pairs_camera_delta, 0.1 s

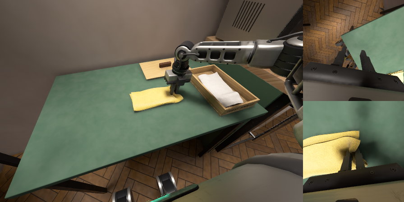R 113 -47 569, -6 67 74, 97 -13 20, 11. L -402 108 227, 0 66 75, 33 -71 62, 40. Base. Head -17 49. Camera 414, 0 -66 -75

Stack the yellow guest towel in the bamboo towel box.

R: position x=-3 y=+2 z=+1 grip=-6 | L: position x=+0 y=+0 z=+0 | base forward=+0 left=+0 turn_left=+0.0
